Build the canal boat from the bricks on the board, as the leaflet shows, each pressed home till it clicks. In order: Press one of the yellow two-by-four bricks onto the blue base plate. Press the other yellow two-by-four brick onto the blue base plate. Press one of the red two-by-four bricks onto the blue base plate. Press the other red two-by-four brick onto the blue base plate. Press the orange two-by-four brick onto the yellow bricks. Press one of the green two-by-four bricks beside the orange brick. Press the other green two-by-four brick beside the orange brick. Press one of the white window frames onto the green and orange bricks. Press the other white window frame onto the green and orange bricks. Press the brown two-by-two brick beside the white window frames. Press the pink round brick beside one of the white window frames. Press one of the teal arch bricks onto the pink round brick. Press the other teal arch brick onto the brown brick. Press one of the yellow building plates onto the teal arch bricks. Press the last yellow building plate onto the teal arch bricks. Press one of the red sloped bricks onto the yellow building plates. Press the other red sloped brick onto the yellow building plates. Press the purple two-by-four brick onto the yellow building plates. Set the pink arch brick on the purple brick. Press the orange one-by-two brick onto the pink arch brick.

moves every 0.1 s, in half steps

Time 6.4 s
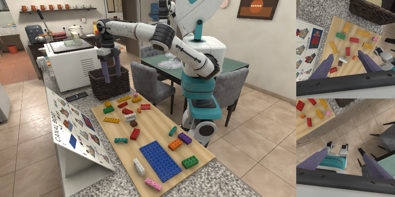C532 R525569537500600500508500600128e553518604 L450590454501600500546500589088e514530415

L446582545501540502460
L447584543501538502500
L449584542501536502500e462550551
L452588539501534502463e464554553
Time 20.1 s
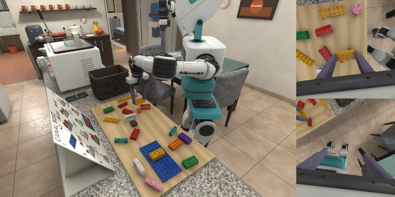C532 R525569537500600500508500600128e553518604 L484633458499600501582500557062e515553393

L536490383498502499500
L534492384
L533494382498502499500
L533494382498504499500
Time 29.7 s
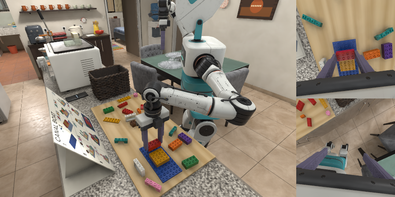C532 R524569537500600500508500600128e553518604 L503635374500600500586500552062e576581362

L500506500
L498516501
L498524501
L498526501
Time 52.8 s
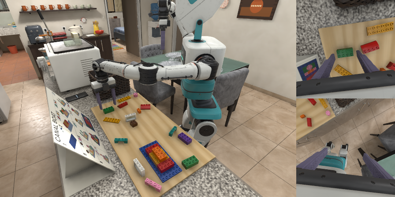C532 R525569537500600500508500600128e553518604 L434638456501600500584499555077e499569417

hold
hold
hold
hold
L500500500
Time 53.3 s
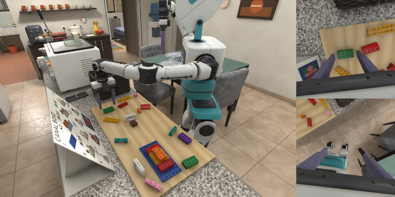C532 R525569537500600500508500600128e553518604 L434638456500600500584500555077e499569418

L500510500
L499528498
L499536498
L498528499
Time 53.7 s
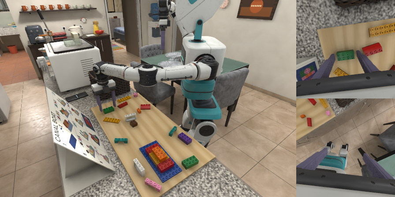C532 R525569537500600500508500600128e553518604 L434643456500600500584500555077e499572418

L500514500
hold
L500500500
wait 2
L500500500500500500460
L500500500500500500460
L500500500500500500460
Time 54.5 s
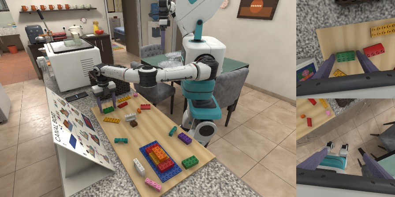C532 R525569537500600500508500600128e553518604 L434644456500600500584500555077e499573418

hold
hold
L500500500500502500460
L500500500500502500490
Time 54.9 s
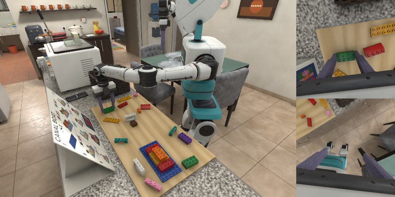C532 R525569537500600500508500600128e553518604 L434644456500600500584500554062e499573418

L500500500500500500490
L503486497500498500490
L510462489e508474481
L524450467
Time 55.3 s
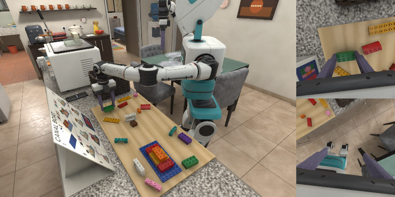C532 R524569537500600500508500600128e553518604 L435639454500600500584500554062e499570416

L548456438500502500500
L564466419
L570474412
L572482411
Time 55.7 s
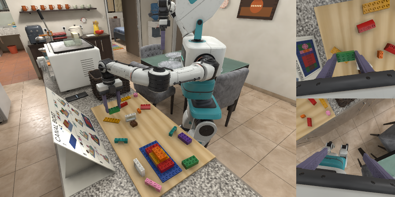C532 R525569537500600500508500600128e553518604 L449632436499600500584501554062e509567396

L572486411e570490418
L572488411e574496425
L574488411499502498500e581502429
L573492409
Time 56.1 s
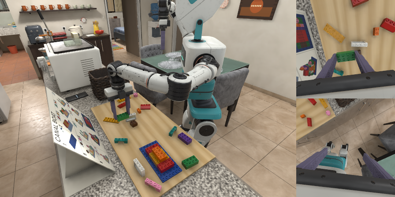C532 R525569537500600500508500600128e553518604 L464629417499600500585501553062e526566378

L571492409
L569494410
L570494412
L572496411499502498500
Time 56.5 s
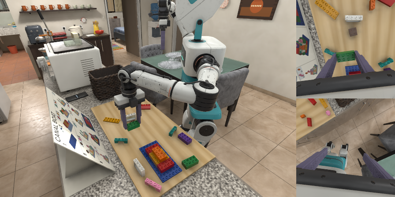C532 R525569537500600500508500600128e553518604 L480628397499600500585501553062e546569367

L572498411
L571498409
L569498410
L570500412
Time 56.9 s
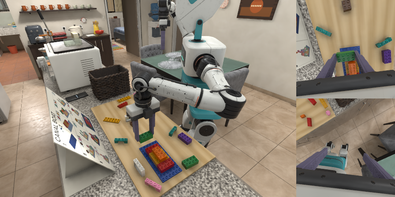C532 R525569537500600500508500600128e553518604 L495628377499600501585500552062e566574362

L572502411
L572504411499502498500e571526504
L569504410e564526506
L562508420
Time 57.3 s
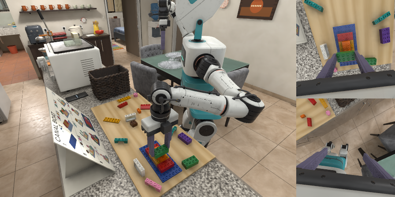C532 R525569537500600500508500600128e553518604 L511629358500600501586500551062e582579363

L550512437498500499500
L531510461
L512506484
L501502498
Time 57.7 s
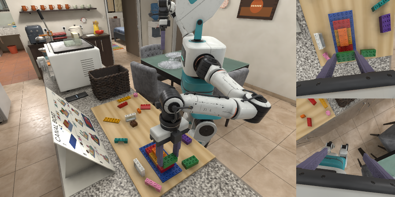C532 R525569537500600500508500600128e553518604 L516630351500600500586500551062e588580364

hold
hold
L501514502
L501526502
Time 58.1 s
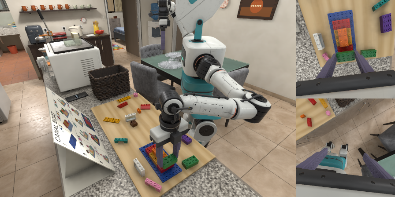C532 R525569537500600500508500600128e553518604 L516633351500600500586500551062e588580364

L501528502
L500524500
L500516500
L500510500
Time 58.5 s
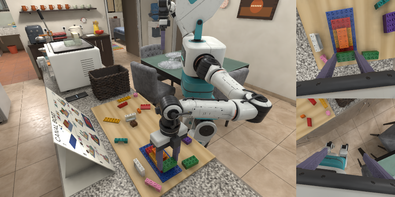C532 R525569537500600500508500600128e553518604 L516637351500600500586500551062e590580364

hold
L500502500
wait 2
L500508500
L500514500
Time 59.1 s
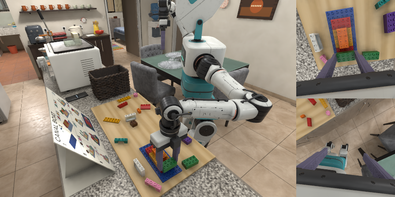C532 R525569537500600500508500600128e553518604 L516637351500600500586500551062e590580364

L500516500
hold
L500512500
hold
L500506500
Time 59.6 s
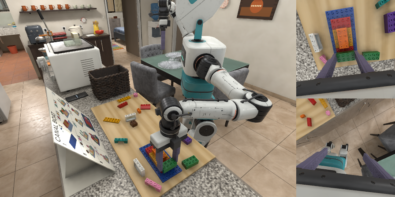C532 R525569537500600500508500600128e553518604 L516638351500600500586500551062e590580364

L500502500
L500500500
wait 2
L500500500500500500512
hold
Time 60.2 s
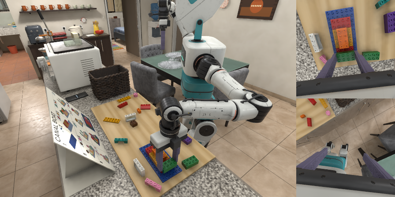C532 R525569537500600500508500600128e553518604 L516638351500600500586500551062e590580364

hold
hold
L500490500
L500470500
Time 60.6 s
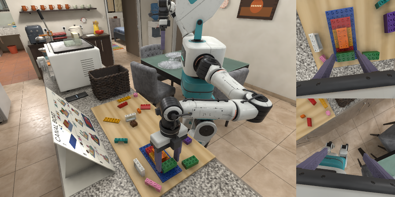C532 R525569537500600500508500600128e553518604 L516637351500600500586500552074e590580364

L501464518500506500500
L502474547500520500500e502508501
L503488561500526500500
L504498555500522500500
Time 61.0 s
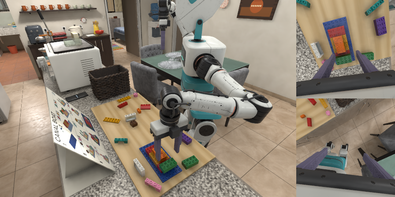C532 R525569537500600500508500600128e553517604 L517632357500600500590501543074e590581364

L505504536502514499500
L502504514502506499500
hold
hold
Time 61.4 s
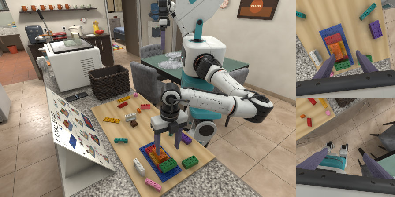C532 R525569537500600500508500600128e553517604 L517632364500600500594500535074e591581364

hold
B496500505
B487500518
B478499532
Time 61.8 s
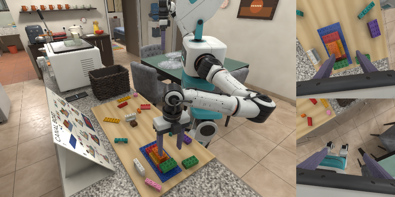C532 R525569535500600500506500600128e553518603 L522632362500600500593500537074e596581364

L508500498 B475499537
B480500529
hold
L492500501
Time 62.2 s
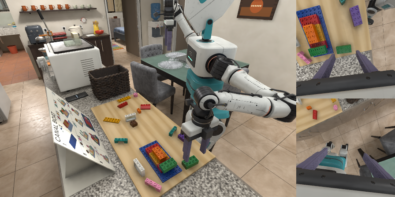C532 R532568529500600500498500600128e553517599 L543632356499600500589501545074e616581365

hold
hold
hold
hold
